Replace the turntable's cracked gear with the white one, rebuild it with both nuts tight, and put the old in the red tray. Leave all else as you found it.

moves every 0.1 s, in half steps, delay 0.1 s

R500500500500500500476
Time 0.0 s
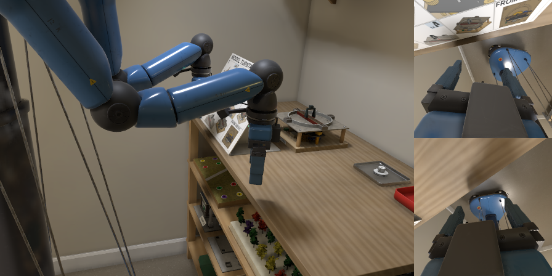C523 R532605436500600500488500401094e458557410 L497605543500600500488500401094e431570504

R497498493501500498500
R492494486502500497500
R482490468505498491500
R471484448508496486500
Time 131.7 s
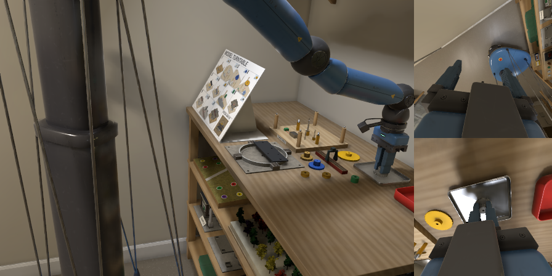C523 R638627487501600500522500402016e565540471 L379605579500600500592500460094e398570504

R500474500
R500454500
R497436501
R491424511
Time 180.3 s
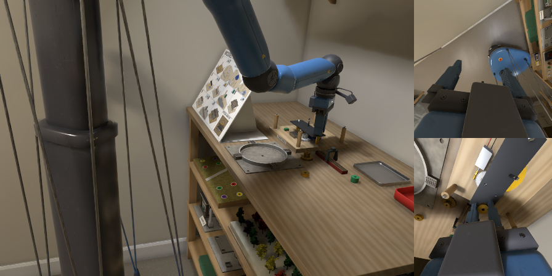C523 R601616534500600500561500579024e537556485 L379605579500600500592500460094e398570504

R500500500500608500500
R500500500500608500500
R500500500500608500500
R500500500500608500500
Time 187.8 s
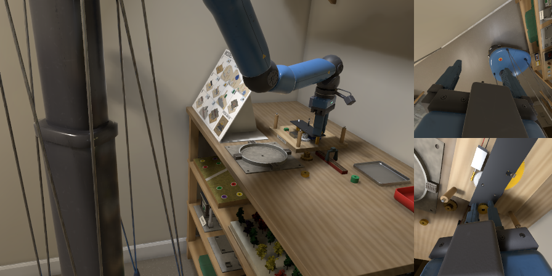C523 R601616534500600500569500572024e537556485 L379605579500600500592500460094e398570504

R500496500500610500500
R500496500500610500500
R500496500500608500500
R500496500498608499500
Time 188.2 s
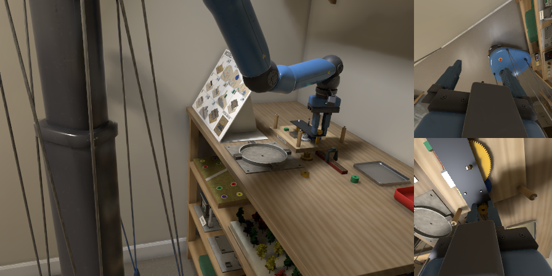C523 R601616534500600500600500498024e537556485 L380605579500600500592500460094e398570504

R500496500498608499500
R500496500500608500500
R500498500501608498500
R500498500500608500500
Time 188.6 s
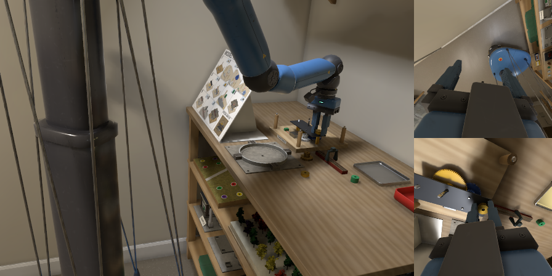C523 R601616534500600500567500426024e538556486 L379605579500600500592500460094e398570504

R500496500500608500500
R500496500500610500500
R500498500500608500500
R500498500498608499500
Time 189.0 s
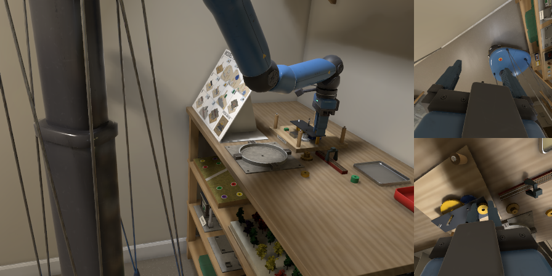C523 R601616534500600500490500401024e538556486 L379605579500600500592500460094e398570504

R498496499498608499500
R498498499500608500500
R500498500500608500500
R500498500500610500500
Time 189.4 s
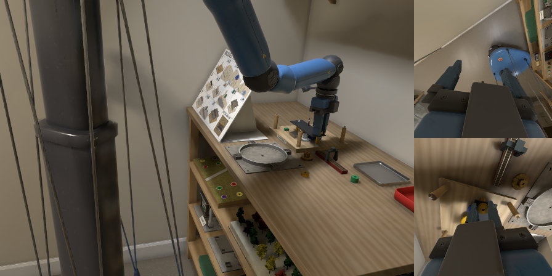C523 R601617534500600500420500439024e538556485 L380605579500600500592500460094e398570504

R500498500500608500500
R500498500500608500500
R499498502500608500500
R499498502500600500510
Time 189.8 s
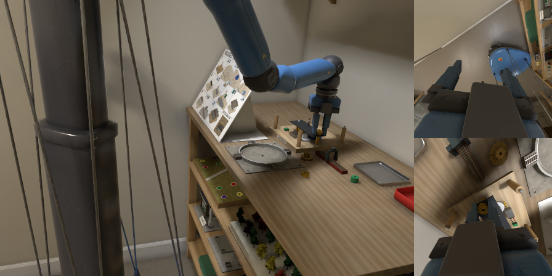C523 R601617534500600500402500518024e538556486 L379605579500600500592500460094e398570504

R500498500500562500500
R500498500500522500500
hold
R498498499
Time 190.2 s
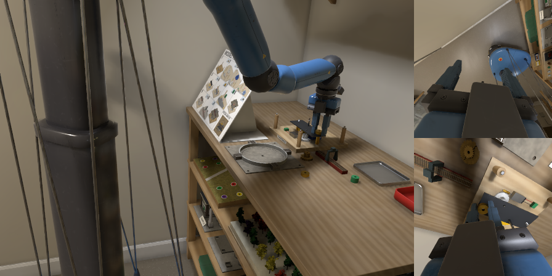C523 R601616534500600500421500562031e538556485 L379605578500600500592500460094e398570504

hold
R498500499500492500500
R500500500500454500500
R500500500500414500500
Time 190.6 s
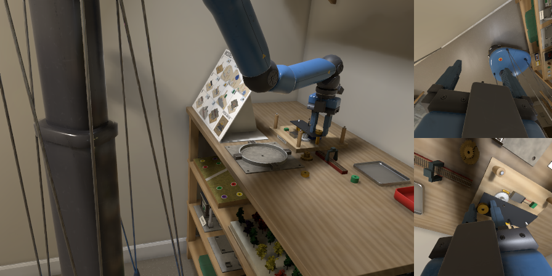C523 R601616534500600500420500560034e537556485 L379605579500600500592500460094e398570504

R500498500500396500500
R500498500500394500500
R500500500500392500500
R500500500500392500500
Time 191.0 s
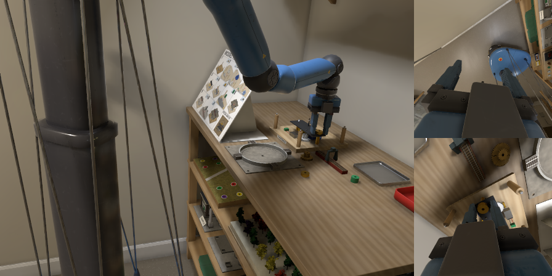C523 R601616534500600500400500492034e538556486 L379605579500600500592500460094e398570504

R500498500500392500500
R500498500500392500500
R498500499500392500500
R498500499500392500500
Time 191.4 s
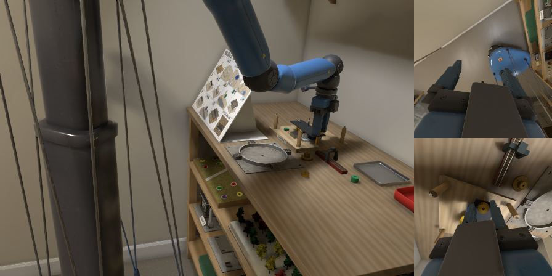C523 R601616534500600500439500421034e538556486 L379605579500600500592500460094e398570504

R500500500500392500500
R500498500500392500500
R500498500500392500500
R500500500500394500500
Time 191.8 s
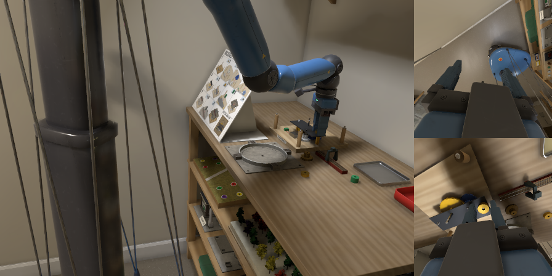C523 R601616534500600500516500401034e537556486 L379605579500600500592500460094e398570504

R500500500500394500500
R500498500500392500500
R501498498500392500500
R501500498500392500500
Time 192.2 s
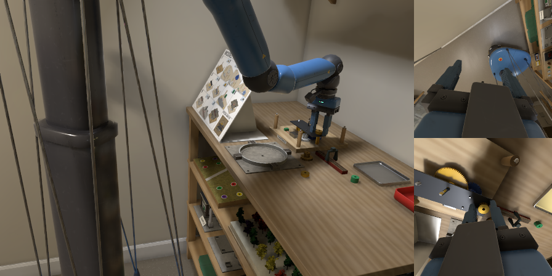C523 R601616534500600500583500444034e537556485 L379605579500600500592500460094e398570504

R500500500500392500500
R500500500500392500500
R500498500500392500500
R500498500500392500500
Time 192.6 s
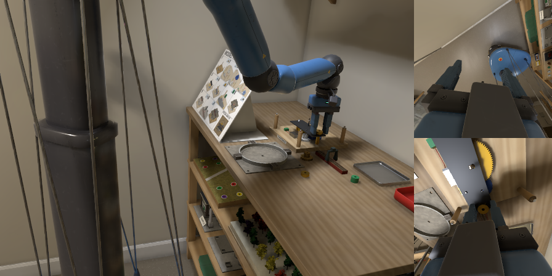C523 R601616534500600500597500524034e538556485 L379605579500600500592500460094e398570504

R500498500500392500500
R498500499500392500500
R498500499501392498500
R500500500501392498500
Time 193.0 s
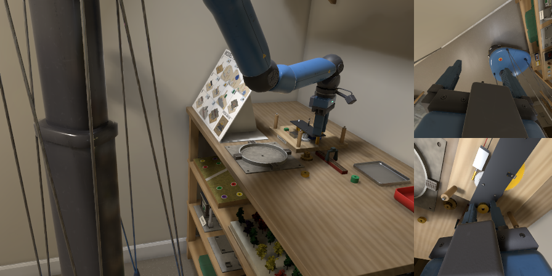C523 R601616534500600500549500587034e538556486 L379605579500600500592500460094e398570504

R500500500500392500500
R500498500500400500466
R500498500500436500500
R500500500500476500500
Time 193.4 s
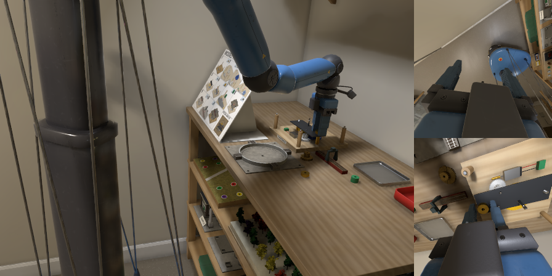C523 R601616534500600500471500596034e537556485 L379605579500600500592500460094e398570504

hold
hold
R500500500500500500500
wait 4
R500502500
hold
hold
R500502500500546500500
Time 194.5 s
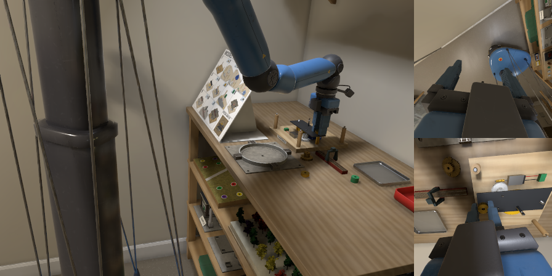C523 R601616534500600500461500592024e538556485 L379605578500600500592500460094e398570504

R500502500500590500500
R500502500500606500500
R500502500500608500500
R500502500500608500500
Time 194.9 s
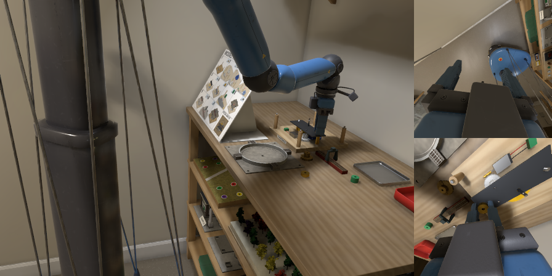C523 R601616534500600500524500597024e538556485 L379605578500600500592500460094e398570504

R500502500500608500500
R500502500500608500500
R500502500500608500500
R500502500500608500500
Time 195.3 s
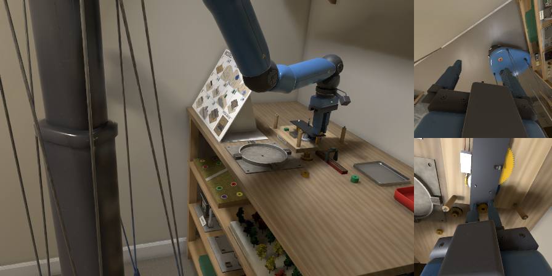C523 R601616534500600500587500550024e538556485 L379605578500600500592500460094e398570504

R500502500500608500500
R500502500500608500500
R500502500500608500500
R498502499500608500500
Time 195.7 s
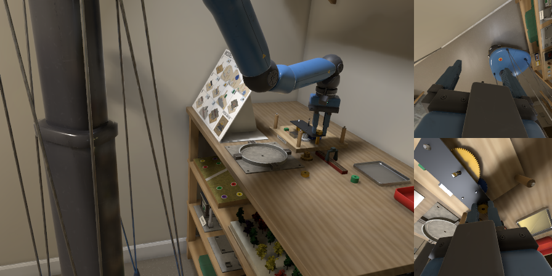C523 R601616534500600500596500471024e538556486 L379605578500600500592500460094e398570504

R498502499500608500500
R498502499500606500500
R498504499500606500500
R498504499500608500500
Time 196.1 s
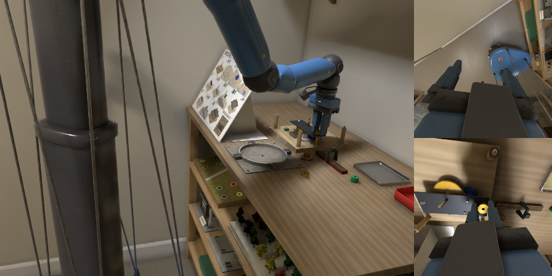C523 R601616534500600500545500410024e538556485 L379605579500600500592500460094e398570504

R498504499500608500500
R498504499500606500500
R498504499500606500500
R498504499500606500500
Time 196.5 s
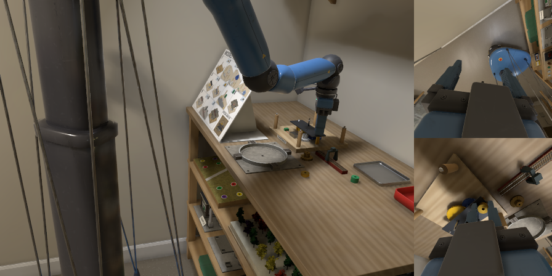C523 R601616534500600500465500406024e538556486 L379605578500600500592500460094e398570504

R498504499500606500500
R498504499500608500500
R500502500500602500500
R500502500499564502500
